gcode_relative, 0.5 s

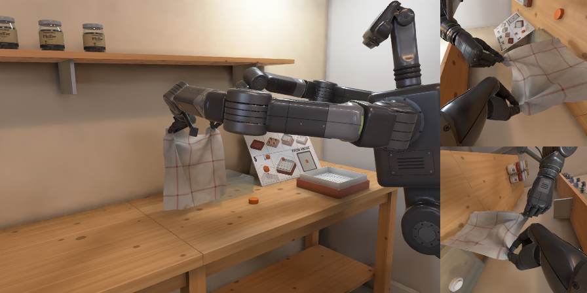R 669 64 1001, 58 -18 -80, 29 96 0, 0, tips 15 40 123, 17 54 124, 6 45 63, -10 43 56, -22 42 51. L 724 226 1001, 83 -9 -54, 10 99 0, 0, tips 14 -38 126, 17 -51 126, 6 -44 68, -10 -42 60, -21 -40 54. Base. Camera -83 1072 1156, 58 -80 -18, -81 -58 -2

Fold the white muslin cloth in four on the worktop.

T1 G91 G1 X-45.7 Y16.1 Z-24.9
T2 G91 G1 X-35.3 Y11.9 Z-23.5
